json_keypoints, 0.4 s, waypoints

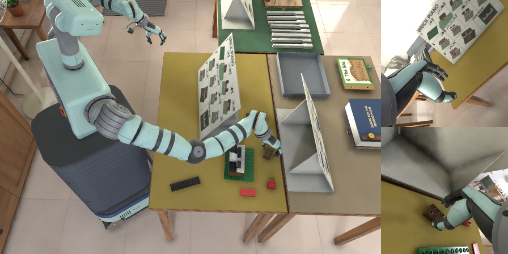R 611 -508 823, 0 0 -100, 45 -89 0, 45, tips 13 11 105, 18 68 106, 3 68 105. L 447 201 959, 0 0 -100, -82 57 0, 39, tips 12 -13 104, 18 -65 105, 3 -65 105. Base. Camera -3 -830 2014, 27 44 -86, 85 -53 0
{"right": {"points": [611.5, -507.8, 943.1, 596.8, -479.0, 823.1, 625.8, -536.9, 823.1], "thumb": [12.8, 10.6, 104.7], "index": [18.0, 68.0, 105.9], "middle": [3.3, 67.8, 105.4]}, "left": {"points": [447.2, 201.5, 1078.9, 423.2, 218.0, 958.9, 471.2, 184.3, 958.9], "thumb": [12.4, -13.5, 104.1], "index": [17.8, -64.6, 105.0], "middle": [3.2, -64.9, 105.1]}, "base": [0.0, 0.0, 0.000]}

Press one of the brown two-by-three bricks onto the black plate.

{"right": {"points": [610.9, -508.0, 923.6, 598.6, -483.9, 803.6, 622.9, -532.4, 803.6], "thumb": [12.8, 15.6, 104.6], "index": [18.0, 62.3, 105.9], "middle": [3.3, 62.6, 105.4]}, "left": {"points": [447.2, 201.5, 1078.8, 423.0, 218.2, 958.8, 471.5, 184.2, 958.9], "thumb": [12.6, -13.2, 104.1], "index": [17.8, -65.1, 105.0], "middle": [3.2, -65.7, 105.4]}, "base": [0.2, 0.1, 0.000]}
